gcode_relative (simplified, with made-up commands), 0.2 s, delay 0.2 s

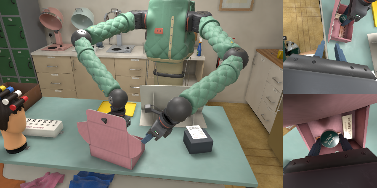R 923 -57 995, 9 -2 -100, -12 -99 1, 57. L 1013 115 1101, -9 -58 -81, -99 13 1, 33. Base. Camera 1652 297 1638, -85 -27 -45, -30 95 0

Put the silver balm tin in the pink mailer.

T1 G91 G1 X1.3 Y0.9 Z-27.5 A0.0 B0.0 C0.0 S47.3
T2 G91 G1 X-0.2 Y-0.7 Z0.2
